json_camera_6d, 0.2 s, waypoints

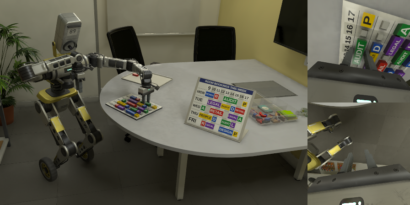R -465 -81 1779, -3 90 44, 56 38 -74, 35. L -54 2 1981, -4 90 44, -67 30 -68, 33. Base. Camera 896, 4 -90 -44
{"right": {"position": [-0.465, -0.081, 1.779], "rotation": [0.830, -0.218, 0.513, 0.557, 0.382, -0.738], "gripper": 0.035}, "left": {"position": [-0.054, 0.002, 1.981], "rotation": [0.740, 0.316, -0.593, -0.672, 0.301, -0.677], "gripper": 0.033}, "base": [0.000, 0.000, 0.000]}

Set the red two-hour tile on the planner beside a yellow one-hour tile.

{"right": {"position": [-0.465, -0.082, 1.779], "rotation": [0.830, -0.218, 0.513, 0.557, 0.381, -0.738], "gripper": 0.035}, "left": {"position": [-0.054, 0.000, 1.980], "rotation": [0.740, 0.316, -0.594, -0.672, 0.301, -0.677], "gripper": 0.033}, "base": [0.000, 0.000, 0.000]}
